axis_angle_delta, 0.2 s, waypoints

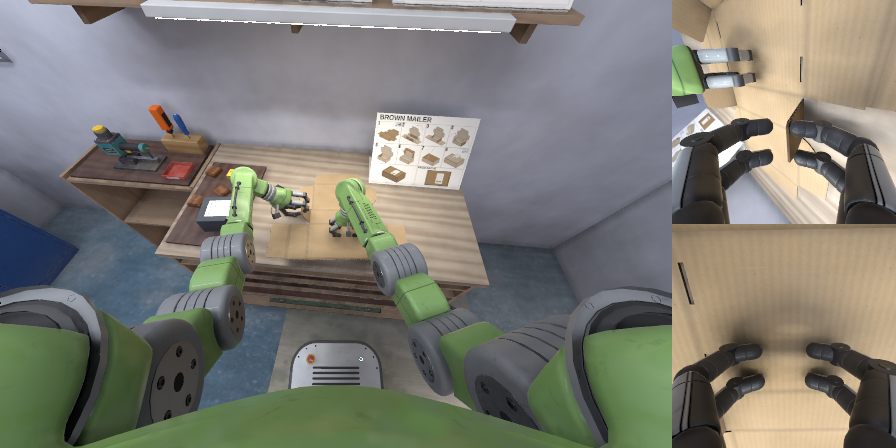R 557 -36 1, 1 0 -100, -2 100 0, 42, tips 19 -29 131, 18 30 130, -18 30 131, -18 -29 131. L 625 136 66, 11 -67 -73, 8 74 -67, 16, tips 18 13 129, 18 -19 131, -18 -19 130, -18 19 131. Base. Head 0 57. Camera 77 12 780, 56 -1 -83, 0 -100 1

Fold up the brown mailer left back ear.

right position: -0.4 0.0 -1.6; rotation: 0.31 0.93 -0.21 1.0; gripper: 5.2; thumb: 0.0 -0.2 0.2; index: 0.0 0.6 0.4; middle: 0.0 0.3 0.2; ring: 0.0 -0.1 0.2
left position: 0.0 -3.2 -0.5; rotation: 0.12 -0.99 0.11 2.3; gripper: 2.3; thumb: 0.0 0.8 0.5; index: 0.0 0.0 -0.1; middle: 0.0 0.0 0.0; ring: 0.0 0.0 0.0
base: 0.1 0.0 0.1
head: 0.0 -0.1
